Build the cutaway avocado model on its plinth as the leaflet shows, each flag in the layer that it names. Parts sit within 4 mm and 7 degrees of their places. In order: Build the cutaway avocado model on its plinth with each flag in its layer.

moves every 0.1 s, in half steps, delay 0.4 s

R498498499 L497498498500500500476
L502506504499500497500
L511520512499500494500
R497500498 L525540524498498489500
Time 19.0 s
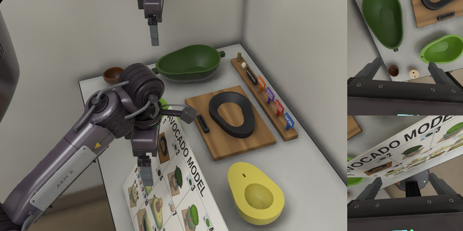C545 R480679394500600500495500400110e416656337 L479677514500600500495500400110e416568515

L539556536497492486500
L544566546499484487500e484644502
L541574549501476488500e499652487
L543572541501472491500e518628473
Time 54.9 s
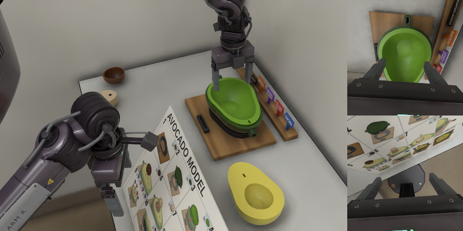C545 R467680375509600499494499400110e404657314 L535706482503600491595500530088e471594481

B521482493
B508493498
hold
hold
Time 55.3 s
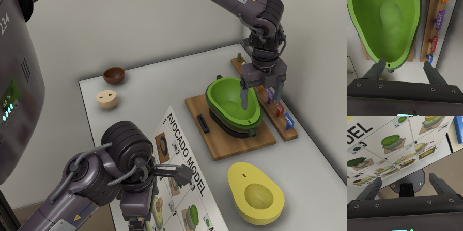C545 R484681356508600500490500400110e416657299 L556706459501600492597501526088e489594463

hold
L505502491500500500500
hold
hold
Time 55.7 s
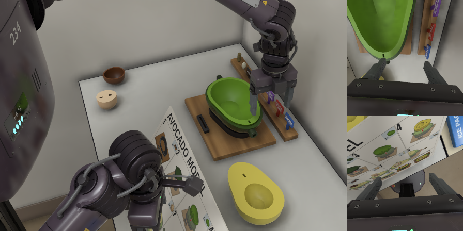C545 R483680356509600499490500400110e417657296 L556705459502600491597500526088e491593462

hold
hold
L495496501
L496496495500498500460
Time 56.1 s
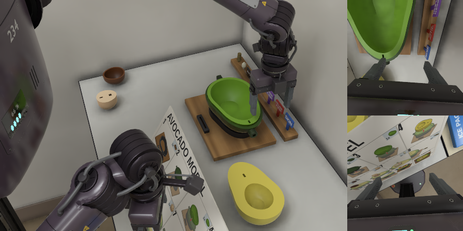C545 R485681354508600499490500401110e417657297 L557706458502600491597500526088e491594461

L491488483502488501460
L486478468502476501460
L475476448502460504500
L466480433501446505460
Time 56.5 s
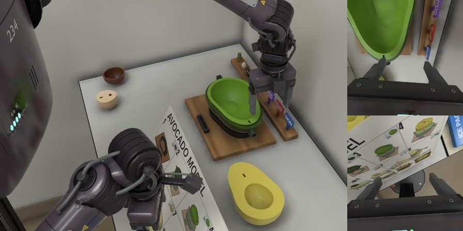C545 R484681355508600499490500401110e418657297 L556706458502600491596500528088e491594462

L466486421501438505465
L468492418503436507500
L472496418503436507500
L474498419504436505500
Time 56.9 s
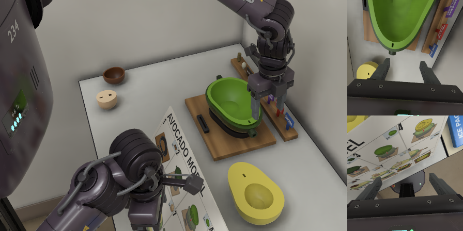C545 R484681355508600499490500401110e417657297 L552702448502600493585502553054e489591466

L475502417504436505500
L479506419501436505500
L481508419501436505500
L486510419503436507500
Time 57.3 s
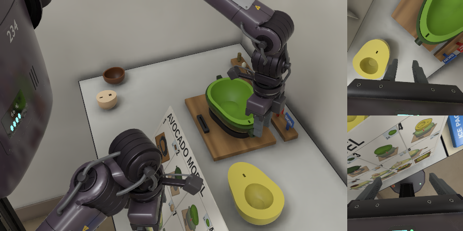C545 R484681355508600499490500401110e418657297 L546701430501600496550503587033e489594464

L492514420503436507500
L494518424502438504500
L495516439502450504500
L498514457502462504500
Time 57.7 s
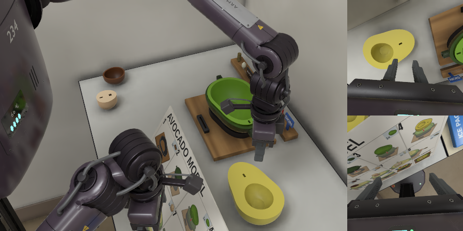C545 R484681355508600499490500401110e418657297 L542703410497600498497502600033e493600456

L499512474502476501500
L499506486500490500500
L499502495500496500500
hold
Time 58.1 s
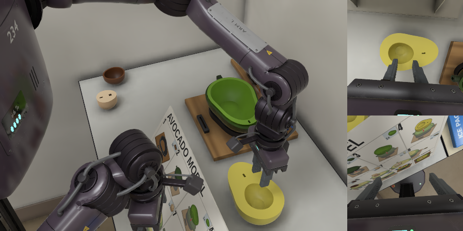C545 R484681355508600499490500401110e418657297 L542707399495600498465500593033e496606445

hold
hold
hold
hold
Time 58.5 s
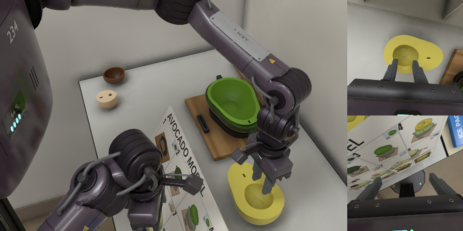C545 R484681355508600499490500401110e418657297 L543708397495600498460500591033e497607443

L498500499
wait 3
L495516501
L493536503498502499500
L495550501
L498554499
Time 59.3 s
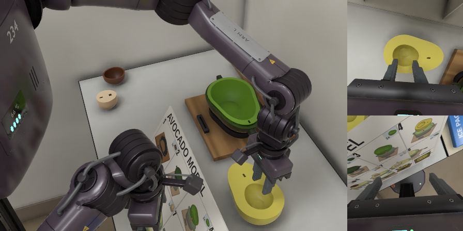C545 R484681355508600499490500401110e418657297 L543708397495600498460500591033e497607443

L498544499
L498526499501500498527
L498512499
L496504500
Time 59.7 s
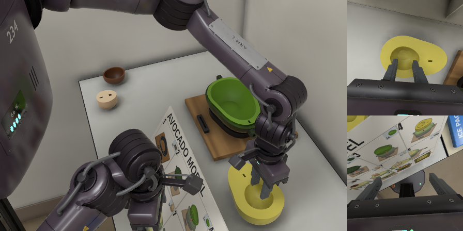C545 R484681355508600499490500401110e418657297 L542717398495600497460500592033e496612439

L497500501
hold
hold
hold
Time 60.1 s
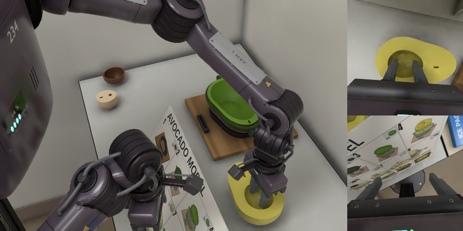C545 R484681355508600499490500401110e418657297 L542723397495600498460500592033e495614437

hold
hold
hold
hold
